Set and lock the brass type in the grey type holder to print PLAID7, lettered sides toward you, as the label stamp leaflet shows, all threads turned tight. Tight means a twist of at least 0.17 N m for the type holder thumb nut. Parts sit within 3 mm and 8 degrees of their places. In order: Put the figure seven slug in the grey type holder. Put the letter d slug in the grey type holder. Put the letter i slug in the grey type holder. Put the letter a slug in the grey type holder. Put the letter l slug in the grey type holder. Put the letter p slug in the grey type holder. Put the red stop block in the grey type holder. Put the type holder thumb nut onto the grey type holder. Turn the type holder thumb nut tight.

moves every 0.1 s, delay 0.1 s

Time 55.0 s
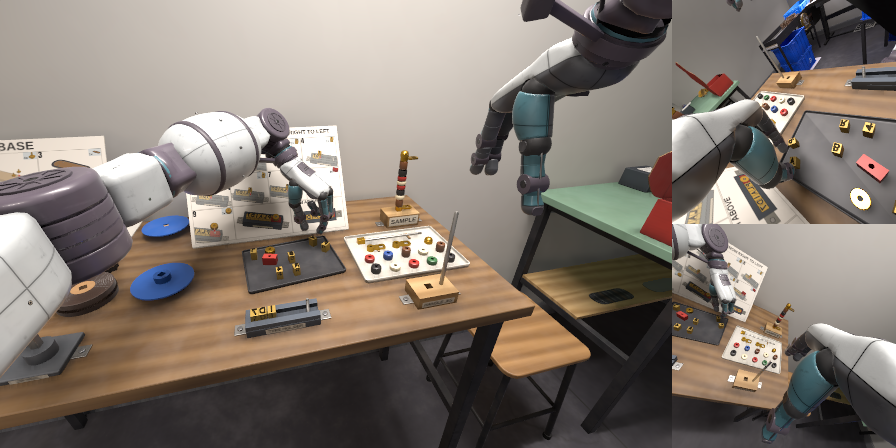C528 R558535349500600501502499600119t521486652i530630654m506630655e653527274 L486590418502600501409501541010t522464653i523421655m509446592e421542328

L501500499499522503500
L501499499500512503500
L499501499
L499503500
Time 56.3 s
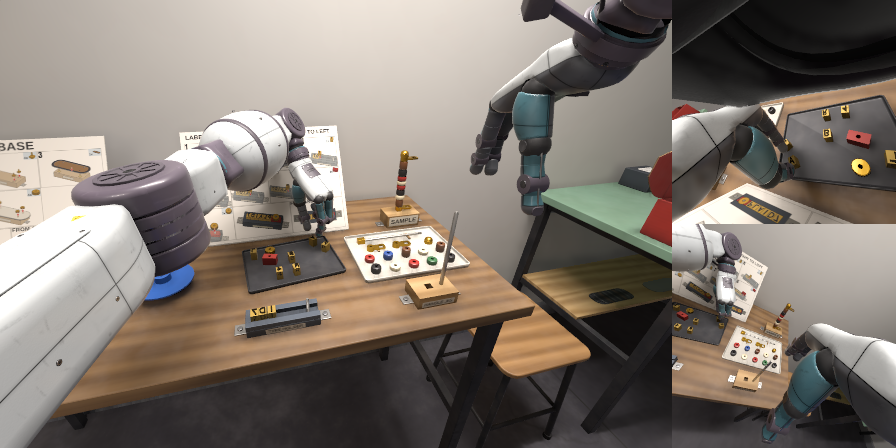C528 R558535349500600501502499600119t521486652i530630654m506630655e653527274 L486592417500600501424499565010t522464653i523421655m509446592e446541331

L500507499
L499506500
L499506500
L500505500
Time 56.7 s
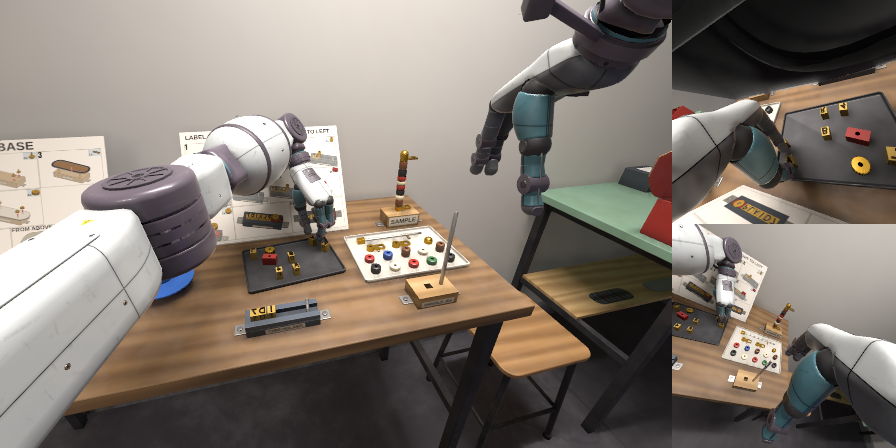C528 R558535349500600501502499600119t521486652i530630654m506630655e653527274 L486595417500600500426500567010t522464653i523421655m509446592e448542331

L501506500
L500505500
L500504500
hold
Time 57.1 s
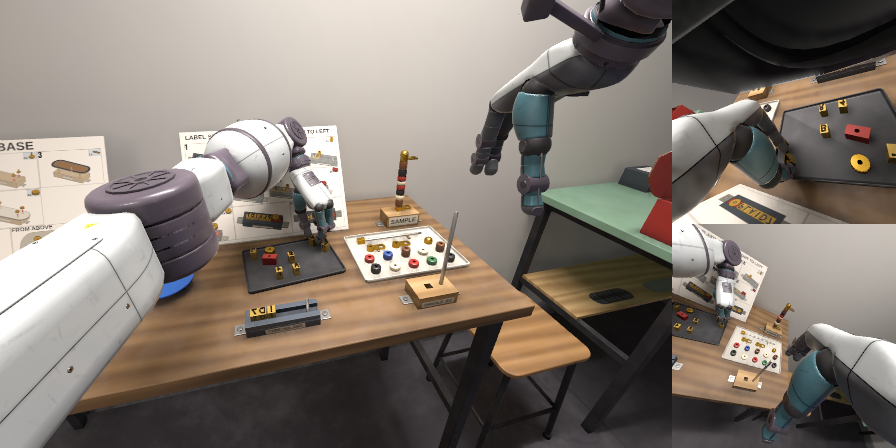C528 R558535349500600501502499600119t521486652i530630654m506630655e653527274 L486597417500600500425500567010t522464653i523421655m509446592e447543331

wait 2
Lt500498500i500504500
Lt500496500i501505500
Li501506500
Lt500496500i501506500
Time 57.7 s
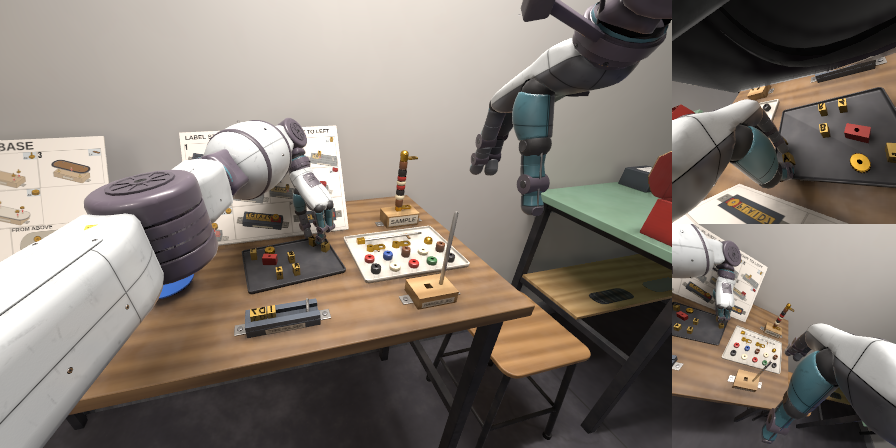C528 R558535349500600501502499600119t521486652i530630654m506630655e653527274 L486597417500600500425500567007t522462653i524424655m509446592e447544331

Lt500499499i500502499
Lt500495499i500505498m500500499
Lt501492498i501508497m500501496
Lt501491498
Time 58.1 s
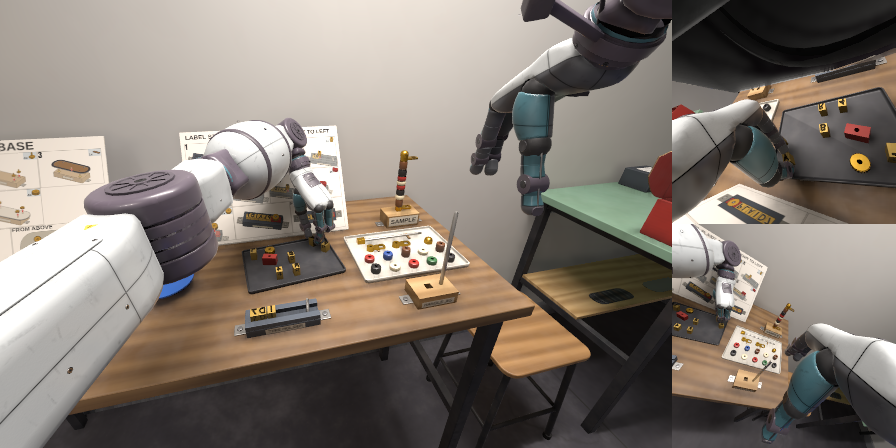C528 R558535349500600501502499600119t521486652i530630654m506630655e653527274 L486597417500600500425500567005t522461653i524426655m509446592e447544331

L500496500t501491498i502509498m500500496
L500489500m500500496
L500481498500498500500m500500496e485488498
L499476493500492500500i501509497m500500496e457486498
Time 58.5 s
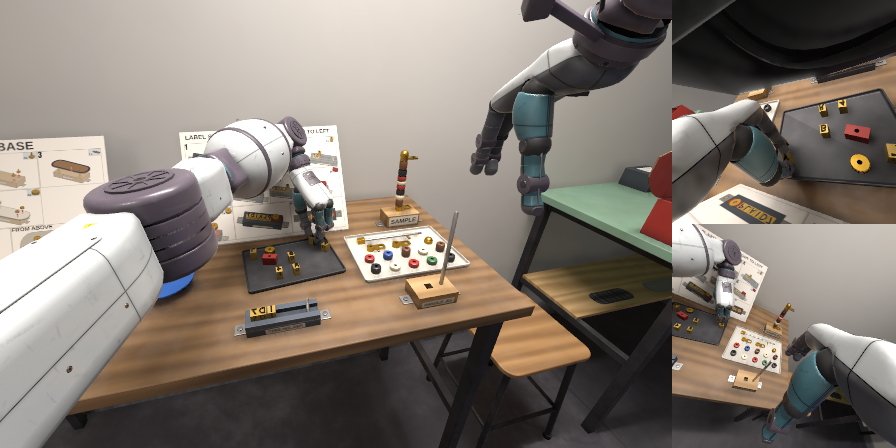C528 R558535349500600501502499600119t521486652i530630654m506630655e653527274 L486595417500600500425500567003t522460653i525426655m509446587e448543331

L496476488500487500500
L495484483500482500500m500500496
L496491480500478499500
L496496478500476499500
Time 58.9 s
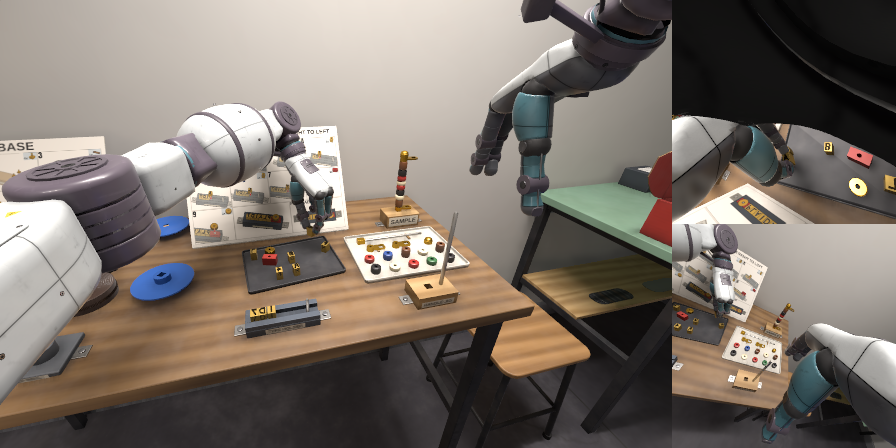C528 R558535349500600501502499600119t521486652i530630654m506630655e653527274 L486587413498600501416498554003t522460653i524427655m509446583e427539329

L496497475500473498500m500499498e431501478
L495498470500467498500e427497471
L494499466500462498500e427491465
L493499465500462498500m500499499e435483463
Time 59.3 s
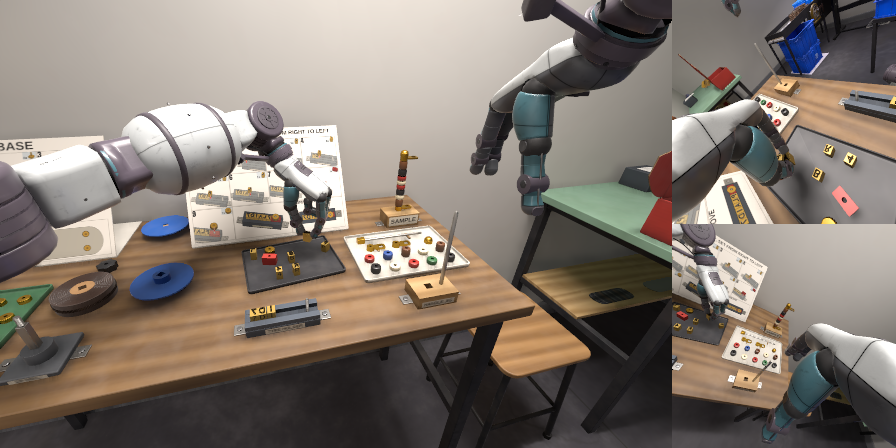C528 R558535349499600501502499600119t521486652i530630654m506630655e653527274 L484586403497600500402497517004t522460653i524427655m509445580e398538320

L494499466501464498500e446478464
L495500467501465498500e455478466
L496500469501466498500e462478468
L496500470500467498500e473478474
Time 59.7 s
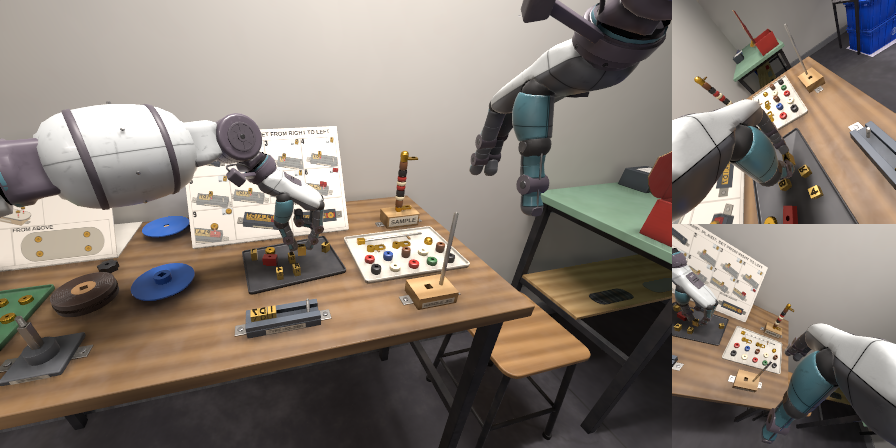C528 R558535349500600501502499600119t521486652i530630654m506630655e653527274 L482586390498600500406498466004t522460653i524427655m509444579e376530306

L496499472500469498500e479478477
L496498473501470499500e484481481
L495501471500469500500e487498487
L496500470500466500500e489516493
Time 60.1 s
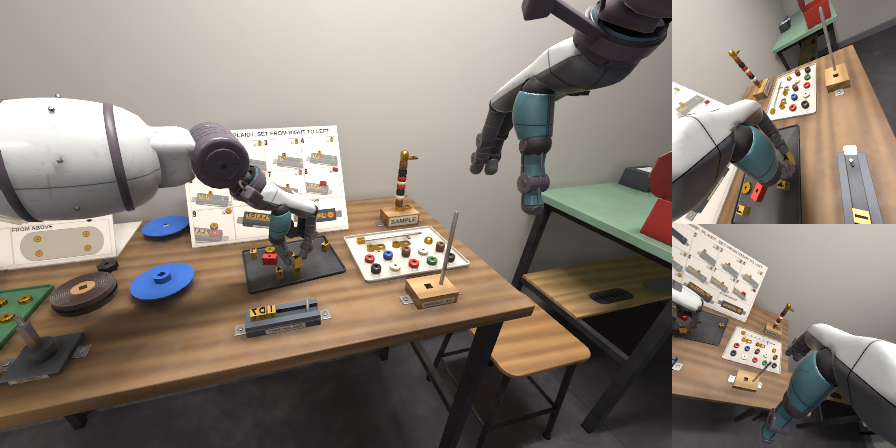C528 R558535349500600501502499600119t521486652i530630654m506630655e653527274 L480586378500600500431500428004t522460653i524427655m509444579e367521297

Re500501501 L495500470500465500500e492527498
L494500469501463500500e499531504
L494499466501459501500e507516510
L495502463500458501500
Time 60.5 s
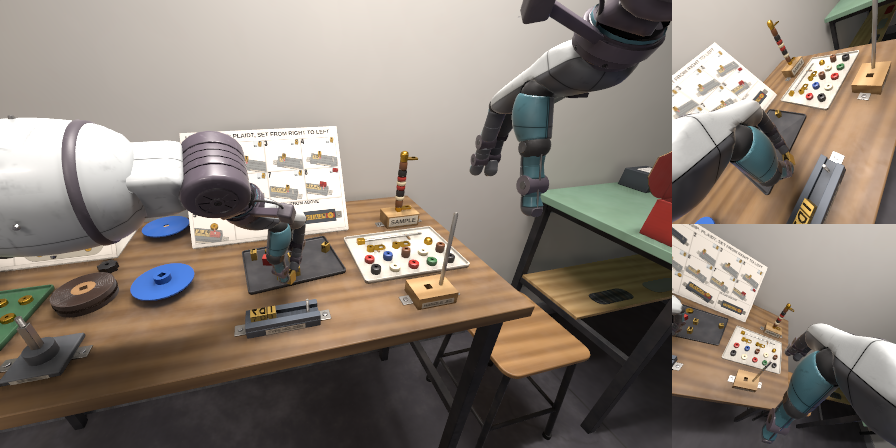C528 R558535349500600501502499600119t521486652i530630654m506630655e653528274 L478586366502600500473501404004t522460653i524427655m509444579e363530295

L496503469500465502500
L497509477499474502500
L498510488499485502500
L499509495
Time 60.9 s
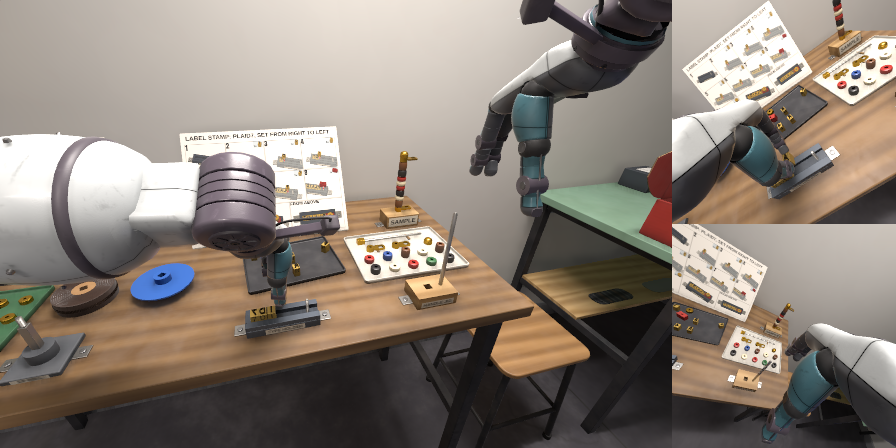C528 R558535349500600501502499600119t521486652i530630654m506630655e653528275 L476588353502600502522501402004t522460653i524427655m509444579e368532300

L500507498t502491497
L500504499499500501500
L500502500
hold
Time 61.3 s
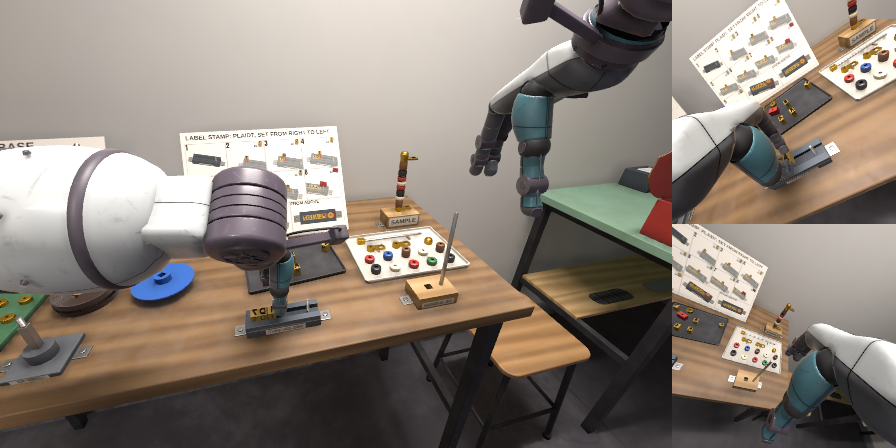C528 R558535349500600501502499600119t521486652i530630654m506630655e653528275 L476591352501600501527501404004t522460653i524427655m509444579e370533301

hold
hold
hold
L500500500500499500500
L499502499501497500500e501497501
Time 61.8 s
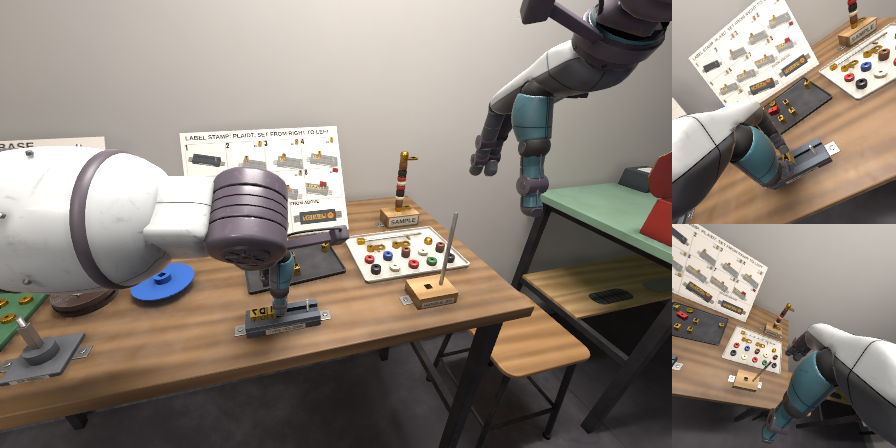C528 R558535349500600501502499600119t521486652i530630654m506630655e653528275 L476591352500600501527501404004t522460653i524427655m509444579e370533302

L498503499502495500500
L498504499
L498505499
L498506499500499500500
